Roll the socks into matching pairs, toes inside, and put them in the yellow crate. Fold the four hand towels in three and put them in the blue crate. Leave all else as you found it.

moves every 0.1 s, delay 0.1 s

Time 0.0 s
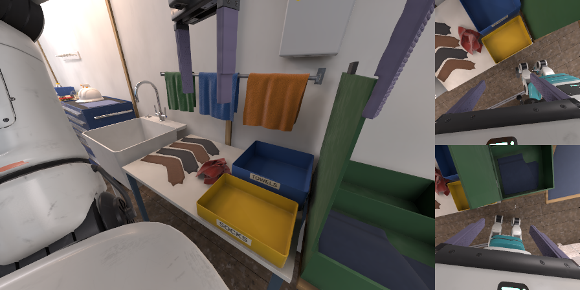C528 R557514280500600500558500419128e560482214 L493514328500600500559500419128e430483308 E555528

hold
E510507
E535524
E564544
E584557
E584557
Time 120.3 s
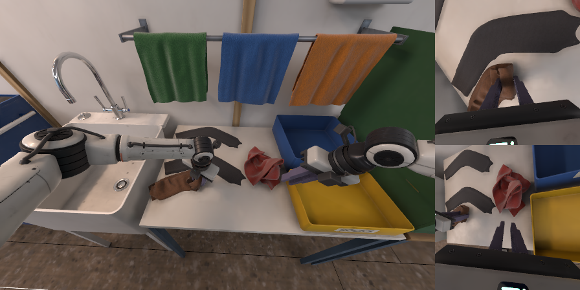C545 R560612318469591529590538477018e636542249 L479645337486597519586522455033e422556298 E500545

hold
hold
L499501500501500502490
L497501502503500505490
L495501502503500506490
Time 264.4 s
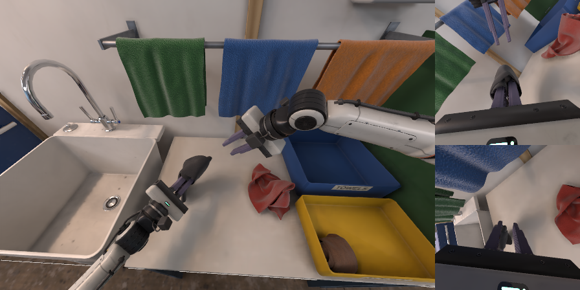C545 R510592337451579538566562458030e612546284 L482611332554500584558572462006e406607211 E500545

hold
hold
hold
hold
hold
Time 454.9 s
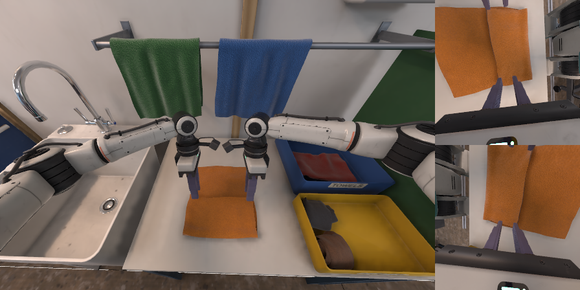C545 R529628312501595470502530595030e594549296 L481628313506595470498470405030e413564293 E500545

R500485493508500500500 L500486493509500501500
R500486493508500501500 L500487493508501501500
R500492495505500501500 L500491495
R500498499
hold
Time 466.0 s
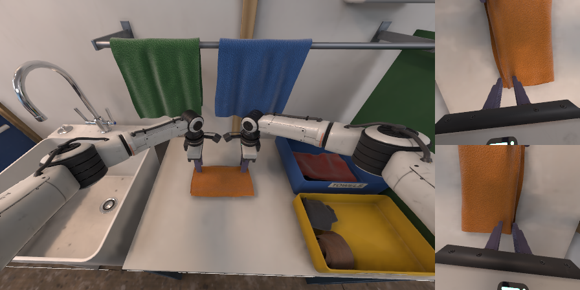C545 R530640352500600503503497600028e582554299 L479640351501600503498503400029e426564297 E500545

R500499503502500500500 L500499503501500500500
R500499502 L500498502502500500500
R500498502501500500500 L500497502e498495501
R499492501 L500493500501500500500
R500486499501500500500 L500487499501500500500
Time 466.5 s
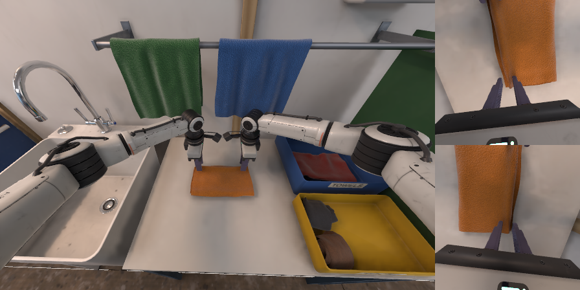C545 R530640353500600505503495600028e582553300 L479640353500600505498505400029e426563297 E500545

R500484497502500500500 L500484497501500500500
R500484497e505488501 L500483497501500500500
R500484494 L499484494
R500485489500500500500 L500485490500500500500
R500485488501500500500 L500485488501500500500
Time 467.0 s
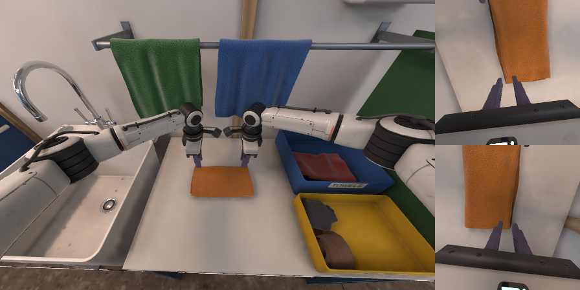C545 R529631351500600507503493600028e586548299 L479631351500600507498507400029e422560297 E500545

R500485488 L500485488
R499485488 L499485488
R499487489500500500500 L499487489500500500500
R500492493 L500492493
hold
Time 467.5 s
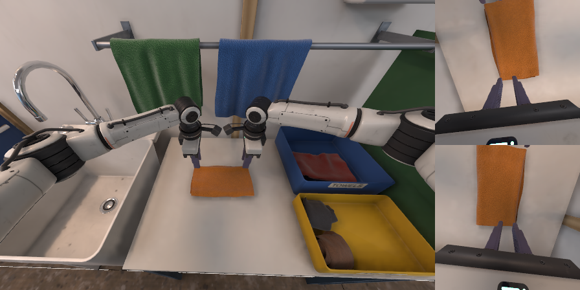C545 R529623345500600509503491600028e591544298 L479623345500600509498509400029e417558296 E500545

hold
hold
hold
hold
L501500500
hold
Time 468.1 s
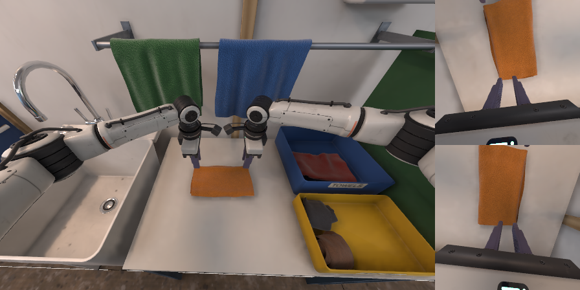C545 R529622344500600509503491600028e591544298 L479622344500600509498509400029e417557296 E500545

hold
hold
R516492497501500500526
R532483493
R539480492501500500500 L501500499
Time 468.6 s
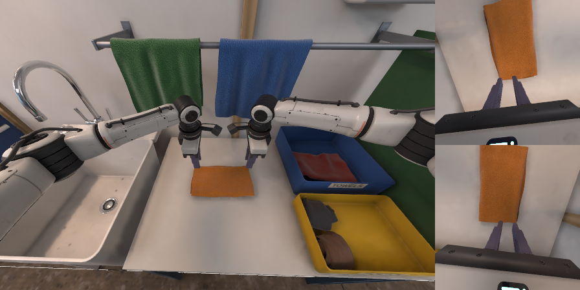C545 R534620343500600510503490600028e594543296 L479622344500600509498509400029e417557296 E500545

R538481492501500500500e532487481
R538482492501500499500
R538483492501500499500
R539489494501500500500
R541496497501500500500
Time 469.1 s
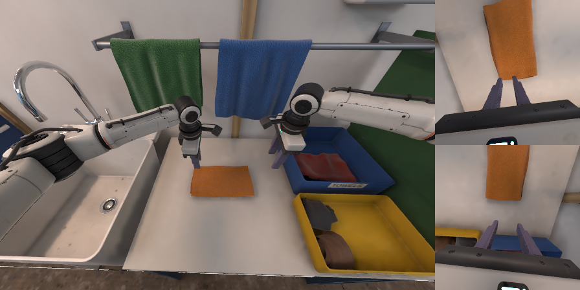C545 R556610339500599513502487599054e612537285 L480623344500600509498509400029e417558296 E500545

R542499498501500500500
R541499498502500500500
R541499498502500499500
R542499498501500499500e516498476
R542499498501500500500e515497475
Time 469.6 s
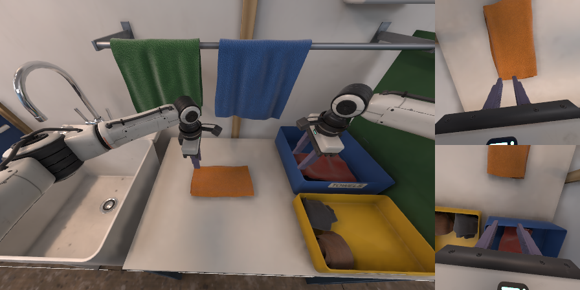C545 R579609338500599516502484599054e625538271 L479623344500600509498509400029e417558296 E500545

R541500499502500500500
R540507499
R538514501
R537519501
R537519501
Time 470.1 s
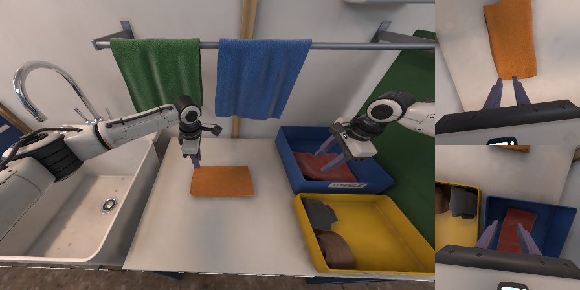C545 R599612338500598517502483598054e632539259 L480622344500600509498509400029e417558296 E500545

R537518501
R535519501
R525525502
R515530503
R510532503e497505507
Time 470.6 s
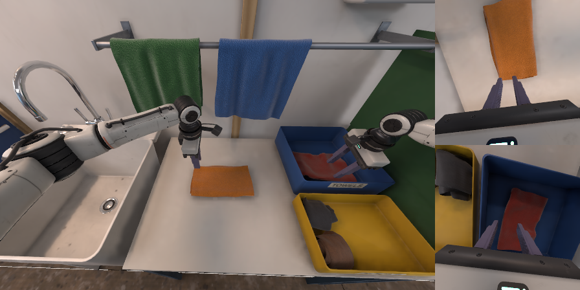C545 R618624339500599517502483598054e633542255 L479622344500600509498509400029e417557296 E500545

R509529503
R506517502
R502506500
hold
hold
R499505501499500500500
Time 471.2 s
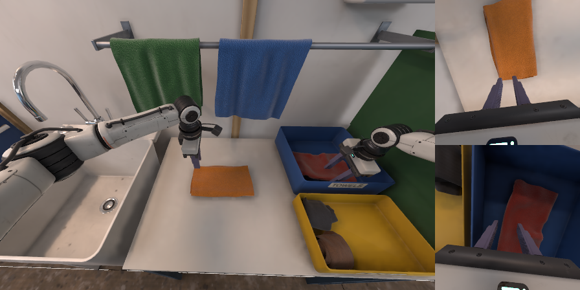C545 R622636340500598517502483598054e632544258 L480622344500600509498509400029e417557296 E500545

R498511503498500500500
R498513504498500500500
R498511503498500500500
R500509501
R500507501
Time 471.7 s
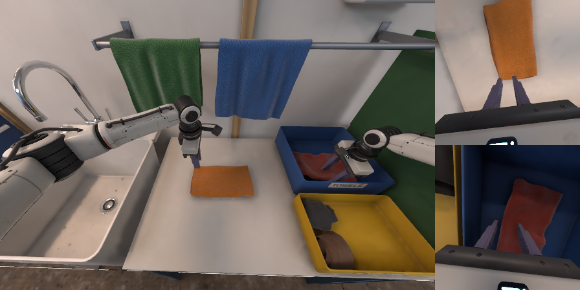C545 R621640341500599515502485599054e630546262 L480622344500600509498509400029e417557296 E500545

R500505501
R500505500
hold
hold
hold
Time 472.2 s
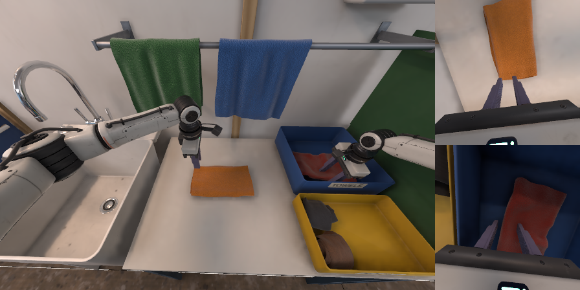C545 R621643342500599514502486599054e629548263 L480622344500600509498509400029e417558296 E500545

R500501501499500500496
R500501502
R500501502500500500496
R500501502
R500501502
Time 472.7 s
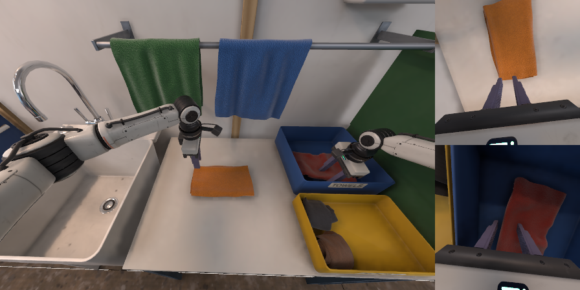C545 R621643342500599514502486599050e629548264 L480622344500600509498509400029e417558296 E500545

R500501502499500500496
hold
R500501502500500500496
hold
R500501502500500500496
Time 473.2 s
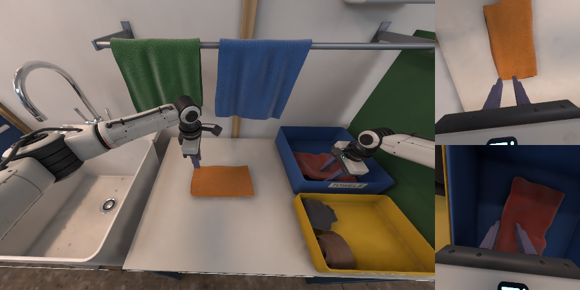C545 R621643343500599514502486599042e628548265 L480622344500600509498509400029e417557296 E500545

R501501502
R501501502500500500496
R500501502
R500502502499500500496
R500501502
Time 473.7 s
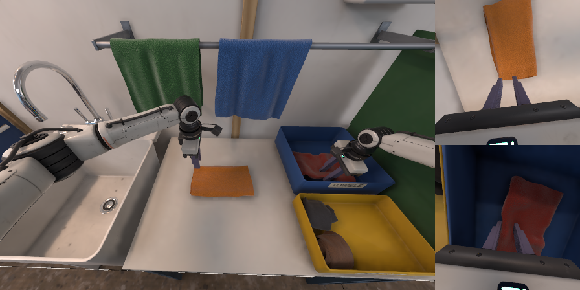C545 R621643344500599514502486599030e628548265 L480622344500600509498509400029e417557296 E500545

R500501502500500500496
R500501502
R500502502500500500496
R500502502
R500502502500500500496
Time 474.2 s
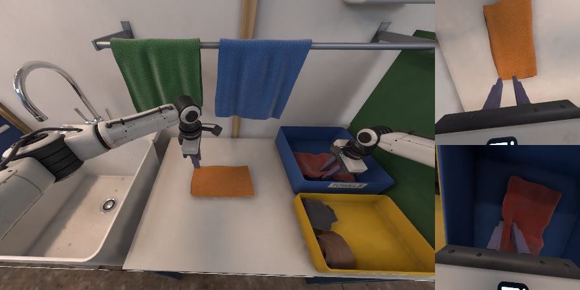C545 R621643345500599514502486599023e627548266 L480622344500600509498509400029e417558296 E500545

R500501502
R500501502499500500496
R500502502
R500502502500500500496
R500502502
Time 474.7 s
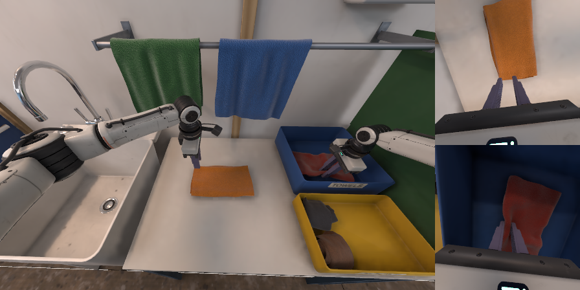C545 R621643346500599514502486599018e627548267 L480622344500600509498509400029e417557296 E500545

R500502502500500500496
hold
R500502500500500500496
hold
hold
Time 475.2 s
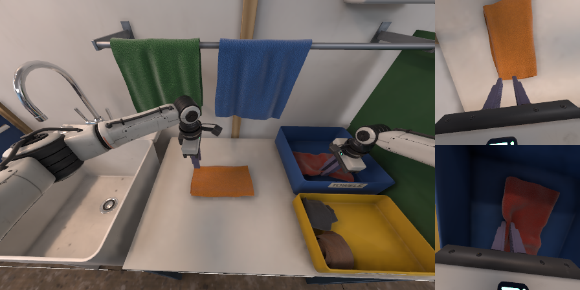C545 R621643347500599515502485599012e627549268 L480622344500600509498509400029e417557296 E500545

hold
R500502499499500500497
hold
R500502499499500500497
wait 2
R500485501501501500497 L500500500500500500516
R500469502502501500497
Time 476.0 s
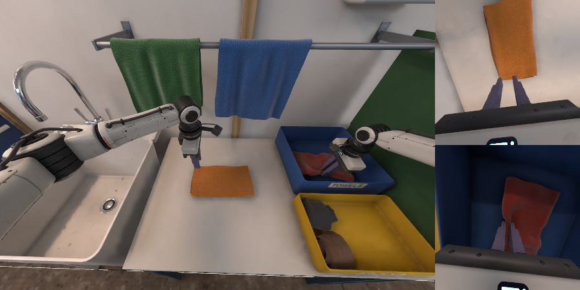C545 R621643347500599514502486599011e626549268 L480622344500600509498509400029e417557296 E500545

R500462503502500500497
R500462503502500500500e506485491
R499462502504500500497e507485489
R498463499506500500500
R498463498507500500500 L500500500
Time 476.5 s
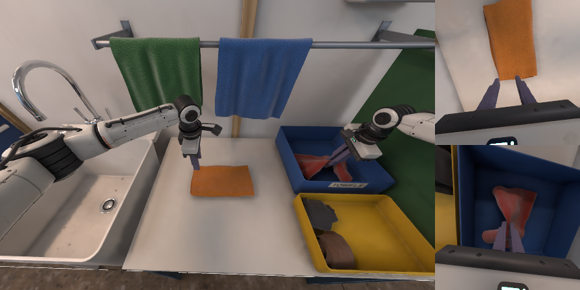C545 R621623348501598519502481598009e630541262 L479622344500600509498509400045e417557296 E500545

R498463499508500500500
R498463500508500500500
R498463499507500500500
R493462495507500500500
R488462491508500500500
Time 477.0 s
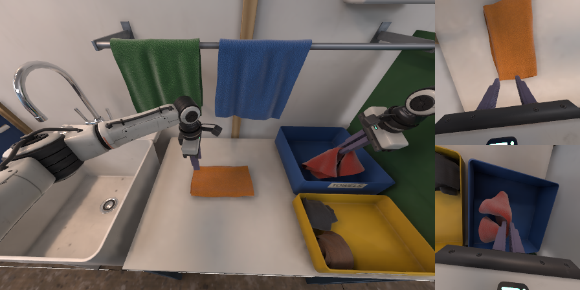C545 R620603348501594533502467594008e635538252 L479623344500600509498509400045e417558296 E500545

R487461489508500500500
R487461490507500500500
R487462490507500500500
R484464489507500500500 L499500500
R475477485503500500500 L494499496500500499500
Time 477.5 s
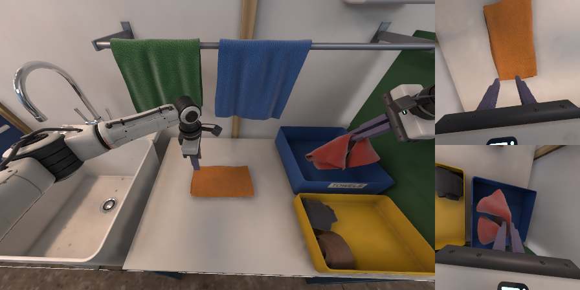C545 R613581342501588547502453588008e638536241 L479623344500600509498509400045e417558296 E500545

R465491482498500500500 L489498491500500498500
R460498481496500501500 L487498490499500498500
R460499481496500501500e497493510 L487498490499500498500
R461498481496500500500 L487498490499500498500
R460497480496500500500 L486498490499500498500
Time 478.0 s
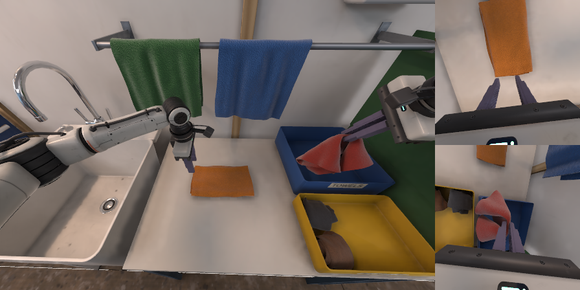C545 R594574332501589546502454589008e637534243 L474622340503600508498508400045e409558293 E500545

R460498480496499501500 L486498490499500498500
R461499480496499501500 L487498490499500498500
R461498480496500500500 L487498490499500498500
R460499480496500500500 L487498490499500498500
R461502480495500501500 L489499491499501497500e486497491
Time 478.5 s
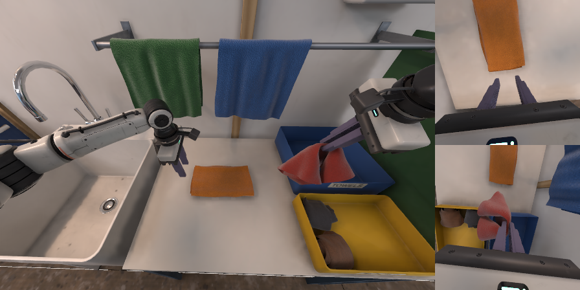C545 R572573320501592540502460592008e633529255 L467620334508599507498507400045e399558287 E500545

R464506479494500501500 L492501491499501497500e488497492
R464509479493500501500e481488528 L494501491498500498500
R464509479493500500500e479487529 L494501491498500498500
R464508479493500500500 L493501491498500497500
R464508478493500501500 L493501490498500497500
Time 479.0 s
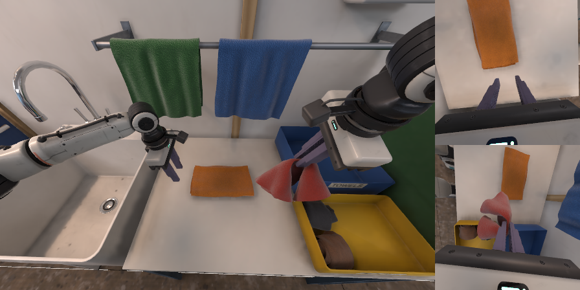C545 R552576309501595530502470595008e623523271 L462620329512599505498505400045e392558282 E500545

R464509478493500501500 L493501491498500497500
R464509479494499501500 L493501491
R464508479494500501500 L493501491499500498500
R464508479493500501500e466494523 L493501491498500497500
R464508479493500501500e465495521 L493501491498500497500
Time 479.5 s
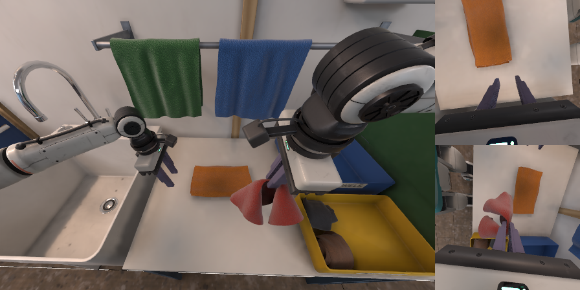C545 R532581296501598519502481598008e606519287 L458621324517598502498503400045e387558277 E500545

R465509479493500501500e464498519 L494501491498500497500
R470514481493500501500e469504516 L495501492498500498500
R476518484492500501500e476510513 L497502492498500498500
R478520485492500501500e479514512 L498502493498500498500
R478520486492500501500e478513510 L498502493499500498500
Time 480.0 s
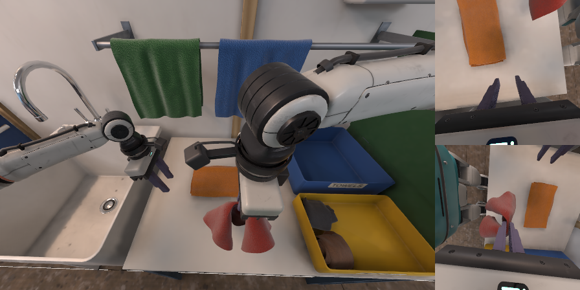C545 R514588286501600506503494600008e587519297 L455622319522597499498499400045e382558272 E500545

R478520485492500501497 L498502493499500498500
R480518486493499501500 L498502493498500498500
R488511492
R496504497 L500500499
hold
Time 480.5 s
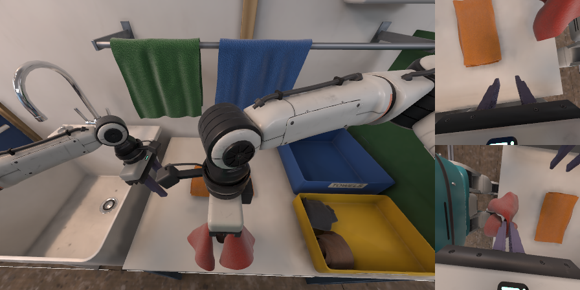C545 R504598279500600494502506600008e576526301 L454623315526597496498497400045e380558269 E500545

hold
R500499501499501500500
hold
hold
hold
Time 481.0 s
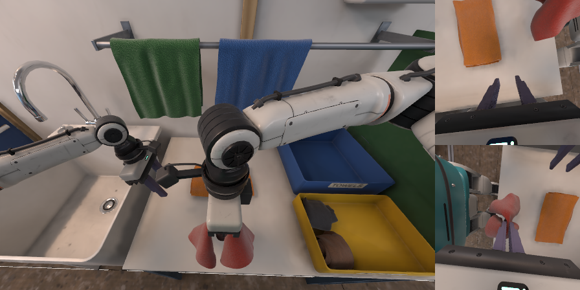C545 R504598279500600493503507600008e576526301 L454622315526597496498497400045e380558269 E500545

hold
hold
hold
hold
hold
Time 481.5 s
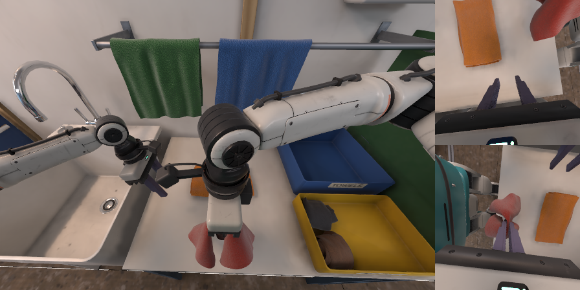C545 R504598279500600493503507600008e576526301 L454622315525597496498497400045e380558269 E500545

hold
hold
hold
hold
hold
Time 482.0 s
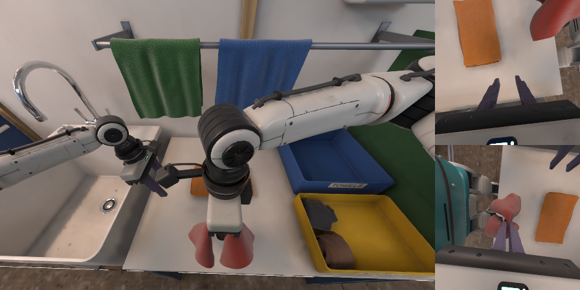C545 R504598279500600493503507600008e576526301 L454622315525597496498497400045e380558269 E500545

hold
hold
hold
hold
hold
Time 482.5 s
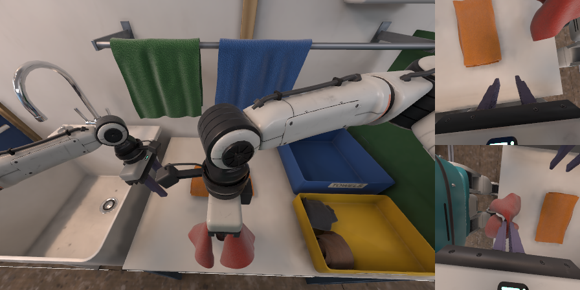C545 R504598279500600493503507600008e576526301 L454622315525597496498497400045e380558269 E500545

hold
hold
hold
hold
hold
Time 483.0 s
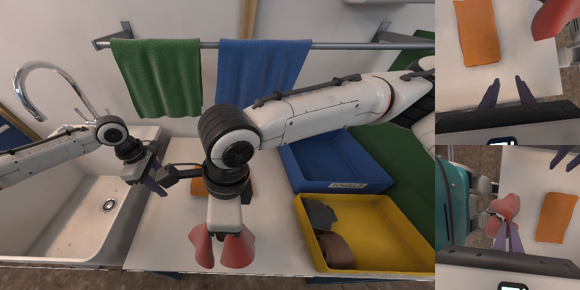C545 R504598279500600493503507600008e576526301 L454622315525597496498497400045e380558269 E500545

hold
hold
hold
hold
hold
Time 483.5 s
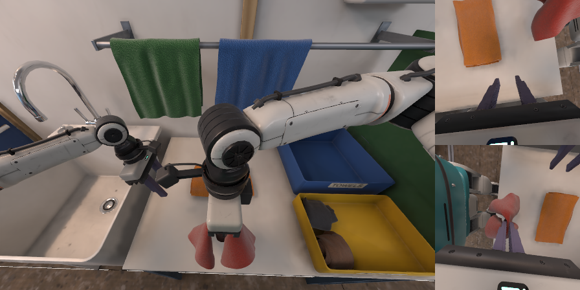C545 R504598279500600493503507600008e576526301 L454622315525597496498497400045e380558269 E500545

hold
hold
hold
R500510500498500500500
R499519501497500500500
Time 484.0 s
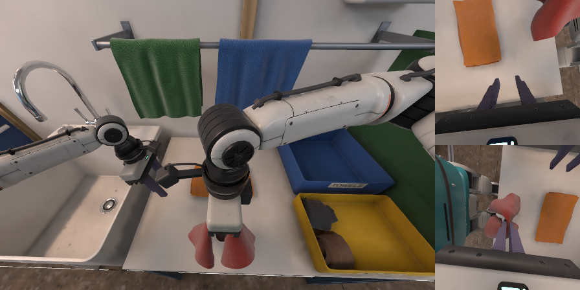C545 R504598279500600493502507600008e576526301 L454622315525597496498497400045e380558269 E500545

R499522503
R499522503498500500500
R500522506497500501500
R500521510497500501500
R501520511497500500500
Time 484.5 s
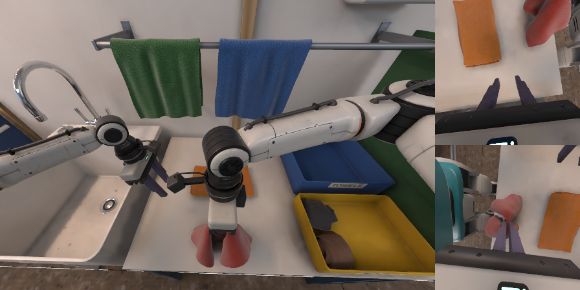C545 R503611281500599488502512599008e577534302 L454622315525597496498497400045e380558269 E500545

R500520511497500500500
R500520511497500500500
R500519511497500500500
R501519514497500500500
R501519516497500501500
